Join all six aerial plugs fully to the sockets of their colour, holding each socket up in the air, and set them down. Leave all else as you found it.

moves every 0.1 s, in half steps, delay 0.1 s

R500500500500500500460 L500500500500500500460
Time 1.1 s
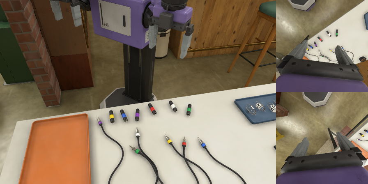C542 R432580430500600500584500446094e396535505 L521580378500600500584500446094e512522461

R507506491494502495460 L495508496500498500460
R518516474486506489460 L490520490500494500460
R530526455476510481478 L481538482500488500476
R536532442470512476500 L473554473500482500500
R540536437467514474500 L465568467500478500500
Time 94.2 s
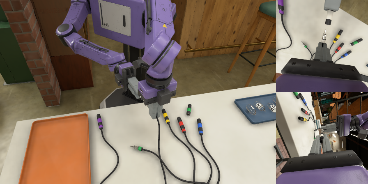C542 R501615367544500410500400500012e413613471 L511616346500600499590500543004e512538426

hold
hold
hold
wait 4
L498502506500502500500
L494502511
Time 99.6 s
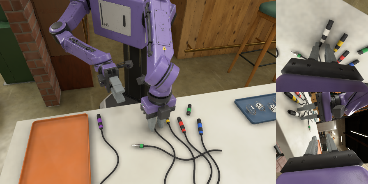C542 R485613361540500408500400500031e405611472 L514633347501600499592500539023e512542423

L514452508500520500500
L529450515501530498500
L547460524503538500500
L559476529502540501500
L566492532502542501500e541476522
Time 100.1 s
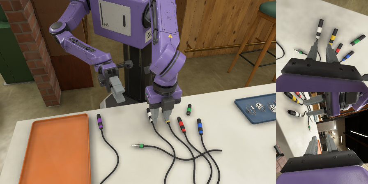C542 R485613361540500408500400500031e405611472 L518625349501600499597499524030e516537427

L570500535500542500500
L571502536501542498500
L570502535501542498500
L570502535503540500500
L565504534502538501500
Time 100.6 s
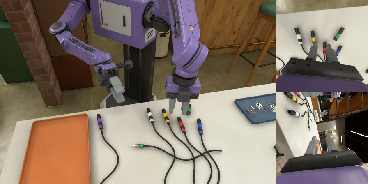C542 R485613361540500408500400500031e405611472 L533624356500600500600500492030e526532432

L553504527500532500500
L538502520501524498500
L521500512501514498500
L511498506
hold
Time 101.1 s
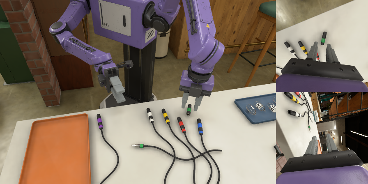C542 R485613361540500408500400500031e405611472 L544624362500600500595500470030e535530435

L502500501
hold
hold
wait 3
L500516500500502500500
L500532500
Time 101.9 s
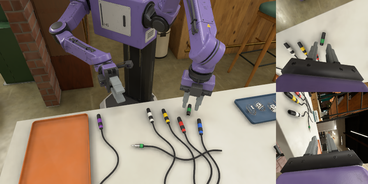C542 R485613361540500408500400500031e405611472 L544625362500600501595500469030e535530435

L500544500499502502500
L498542499
L500530500
L499520502
hold
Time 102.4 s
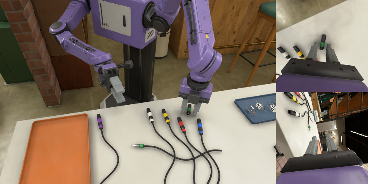C542 R485613361540500408500400500031e405611472 L544633362500600500595501468030e536532432

hold
hold
L500500500500500500470
hold
hold
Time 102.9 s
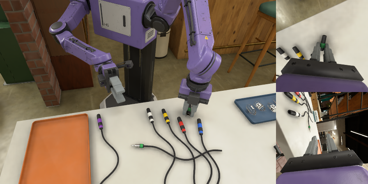C542 R485613361540500408500400500031e405611472 L544633362500600500595500468013e536532432

hold
L500496500
L501476498498496499500
L501450496498492499500
L493418492500480500500
L480400489500472500500
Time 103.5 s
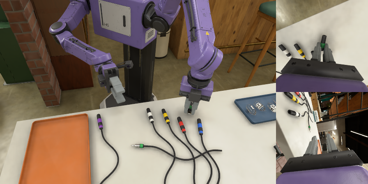C542 R485613361540500408500400500031e405611472 L545628362500600499596500471013e535531433

L446414485500464500500
L411442483501462498500
L383474484503462500500
L373490484502462501500
L372498485500462503500
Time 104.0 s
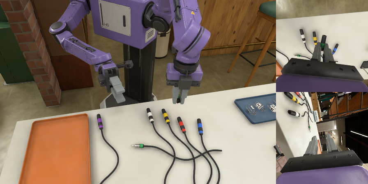C542 R485613361540500408500400500031e405611472 L529614358501600500600499498013e525529437

L372500485499462502500
L370500487499462502500
L370500487500462500500
L379502491500466500500
L396502499500470500500
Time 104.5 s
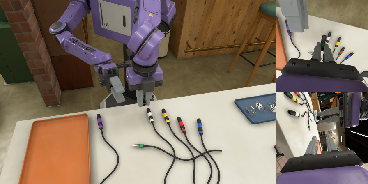C542 R485613361540500408500400500031e405611472 L500614355501600500596499527013e509533435

L426500510499480502500
L456498516499488502500
L479498517
L490500513
hold
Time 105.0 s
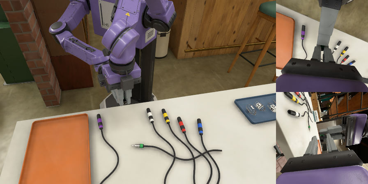C542 R485613361540500408500400500031e405611472 L487614357500600500592500539013e501535436

L499500502502500501500
hold
hold
hold
hold
hold
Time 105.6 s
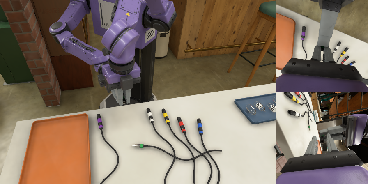C542 R485613361540500408500400500031e405611472 L487614357500600500592500539013e501535436

R500500500500500500468
hold
hold
hold
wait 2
L499500502500500500515
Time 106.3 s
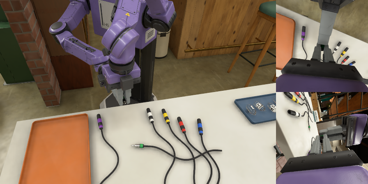C542 R485613361540500408500400500012e405611472 L487614357500600500592500539013e501535436

hold
hold
hold
L507496485
L519492456
L526494441500492500500
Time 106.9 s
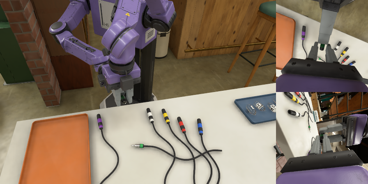C542 R485613361540500408500400500012e405611472 L487614356500600500592500539028e501535436

L525498446500480500500
L521504458498468499495
R499498502 L519506466498460499500
L521510471498456499500
L522512469500454500500
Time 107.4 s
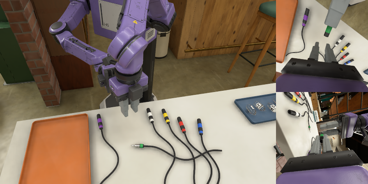C542 R485613361540500408500400500012e405611472 L493614346500600500583500556023e504541427

L525516469500454500500
L524516470499454502500
L525518471497456500500
L524516473498456499500
L525518471498454499500
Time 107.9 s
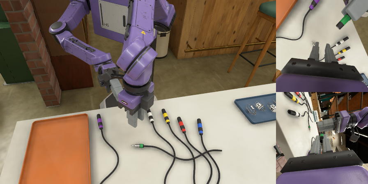C542 R485613361540500408500400500012e405611472 L498618339500600500559500581023e505546422

L525518471500454500500
L524518470500454500500
L524518473500454500500
L524518473498454499500
L524516473497456500500
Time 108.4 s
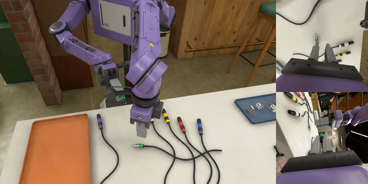C542 R485613361540500408500400500012e405611472 L503621333500600500527500596023e507552416

L521516476499462502500
L518512481500470500500
L511508486500480500500
L506504492498488499500
hold
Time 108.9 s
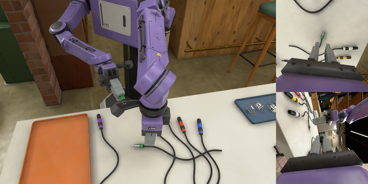C542 R485613361540500408500400500012e405611472 L507624328500600500503500600023e509558412

hold
hold
hold
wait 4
L498516499502504501500
L498532496502508501500
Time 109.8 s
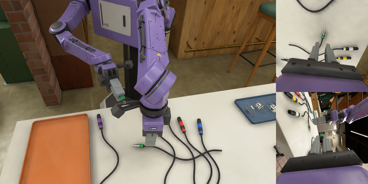C542 R485613361540500408500400500012e405611472 L508625328501600499501501600023e509558412

L498544496502508501500e493524489
L500542497
L500532500
L499520502
L499510502
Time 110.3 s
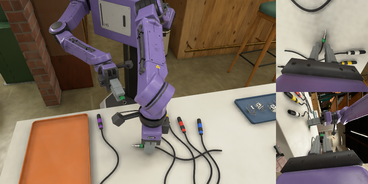C542 R485613361540500408500400500012e405611472 L507633327500600500505500600023e508562410

hold
hold
hold
L500498500500500500477
hold
L500500500
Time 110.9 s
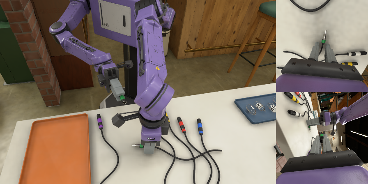C542 R485613361540500408500400500012e405611472 L507634328500600500505500600019e508562410

hold
L497488500
L494466501
L492448501500504500500
L492442501500512500500
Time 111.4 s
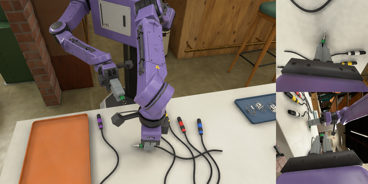C542 R485613361540500408500400500012e405611472 L507632327500600500505500600004e508561410

L492448504500522500500
L493458502500532500500
L492466504500538500500
L491472505500542500500
L488474508500544500500
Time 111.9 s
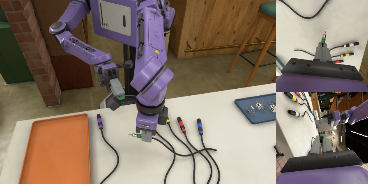C542 R485613361540500408500400500012e405611472 L505621328500600500523500597004e509558411

L487474510500544500500
L486478514502544501500
L483482515502542501500
L481486518500542500500
L479490519500542500500
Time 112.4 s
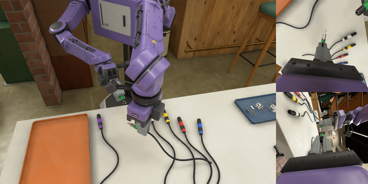C542 R485613361540500408500400500012e405611472 L502616330500600500553500585004e510554413

L480492522500544500500
L480494522500544500500e487480520
L483494522500544500500e487480520
L481496524500544500500
L483496522500540500500
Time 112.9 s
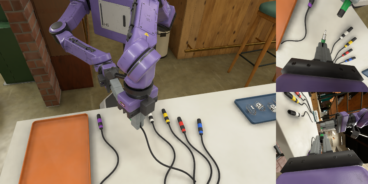C542 R485613361540500408500400500012e405611472 L498614334500600500578500562004e507550417

L484498520500536500500
L488498518500528500500
L491500518
L493500515500508500500
L496498512
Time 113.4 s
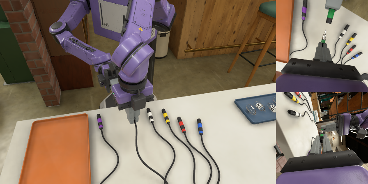C542 R485613361540500408500400500012e405611472 L495614339500600500591500541004e506546421

L497498508
hold
hold
hold
hold
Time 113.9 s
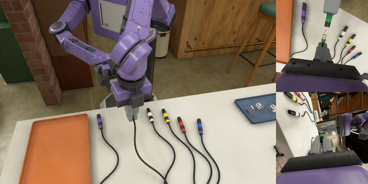C542 R485613361540500408500400500012e405611472 L494614340500600500592500540004e505545422

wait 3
L499500507
L496500515
L494500521
L491498524
L491498524
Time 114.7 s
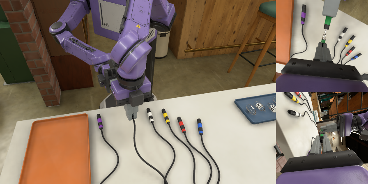C542 R485613361540500408500400500012e405611472 L494614342500600500592500540004e505543424

L491500524502500501500
L491500524504500501500
L489500524
L487500526504500501500
L487500526
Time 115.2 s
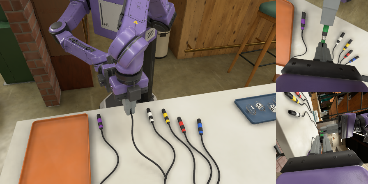C542 R485613362540500408500400500012e404611472 L492614347500600501592500540004e504541428

L487500526
L491500518
L493500512
L495502509
L497500500502502501500
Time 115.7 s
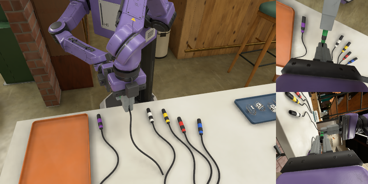C542 R485613362540500408500400500012e404611472 L491614350500600501592500540004e503539430

L501500493500502500500
L504500488
L504500488
L502500494
L499500502
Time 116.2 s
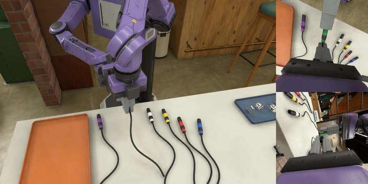C542 R485613361540500408500400500012e405611472 L491614348500600501592500539004e503540429

L499500504
hold
hold
hold
hold
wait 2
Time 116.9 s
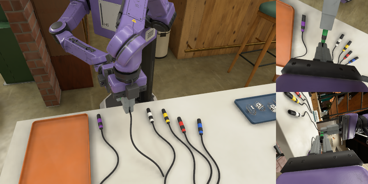C542 R485613361540500408500400500012e405611472 L491614348500600501592500539004e503540429

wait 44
R500500500500500500519
hold
hold
hold
hold
hold
hold
hold
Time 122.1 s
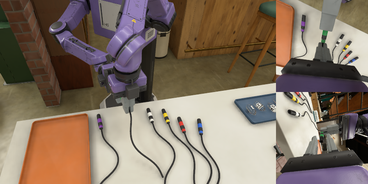C542 R485613361540500408500400500031e405611472 L491614348500600501592500539004e503540429

R499498504
R491498521 L507502485
R479498542 L514508470
R461496569500502500500 L520536465
R446492587499504502500 L521564471
R436486597 L516582482
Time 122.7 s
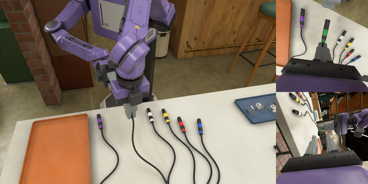C542 R481612370539500408500400500031e398611475 L494618344500600501592500539004e504542425

R433480595500504500500e408492555 L509582495e486528482
R443482575 L503566500
R459488552500502500500 L502546501
R476492530 L501526498
R488496516 L503512500500500500519
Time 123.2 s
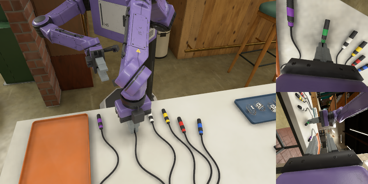C542 R469609386537500407500400500031e380609485 L495632342500600501592500539004e503548421

hold
R498498503
hold
L500496500
L500480500500502500500
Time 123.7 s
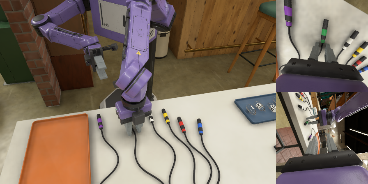C542 R468609388537500407500400500031e378608486 L495633342500600501592500539023e503549420

L502458501500502500540
L509430505498504499540
L518408509498506499540
L530398516500510500518
L541396522500510500500
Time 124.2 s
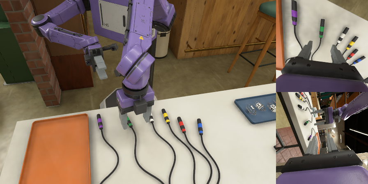C542 R468609388537500407500400500031e378608486 L497620343500600500593500537064e505544423

L547400524502510501500
L547406524500508500500
L538428520500506500500
L527450514500504500500
L515472507
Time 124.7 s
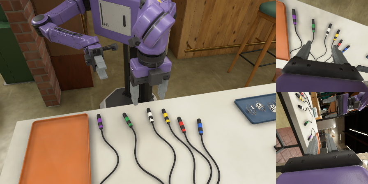C542 R468609388537500407500400500031e378608486 L506601348500600499595501531070e512535431

L508484503501502498500
hold
hold
hold
hold
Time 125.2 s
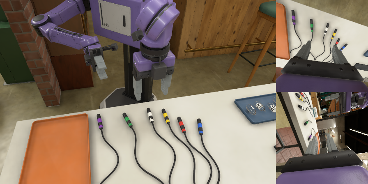C542 R468609388537500407500400500031e378608486 L508598349500600500596500530070e513534432

hold
hold
hold
hold
hold
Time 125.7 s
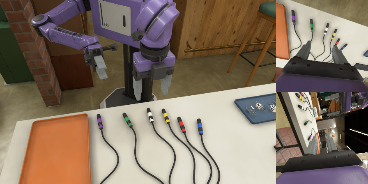C542 R468609388537500407500400500031e378608486 L508598349500600500596500530070e513534432

hold
hold
hold
hold
hold
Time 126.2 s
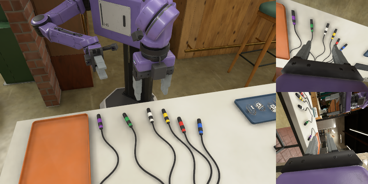C542 R468609388537500407500400500031e378608486 L508598349500600500596500530070e513534432

done
